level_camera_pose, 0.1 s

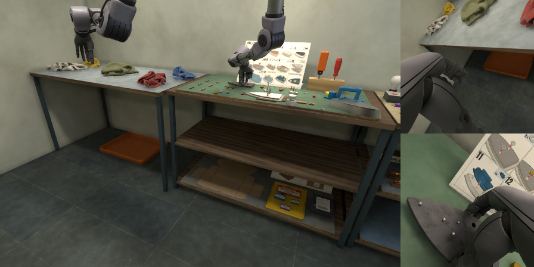R 279 331 1457, 0 100 0, 46 0 89, 80, tips 15 0 125, 25 93 126, 5 96 125, -11 40 65, -27 38 58. L -551 156 1175, 0 100 0, 47 0 -88, 96, tips 15 12 123, 26 -105 124, 5 -106 125, -16 -106 122, -40 -102 103. Base. Camera 1141, 0 43 90, 100 -1 0
R570583614500600500546500589080t500500500i500500500m500500500r500500500l500500500 L362539544500600500547500412096t500500500i500500500m500500500r500500500l500500500 B500500500

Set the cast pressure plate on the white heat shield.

R570583614500600500546500589064t503551492i498476500m500472496r500500497l500500499
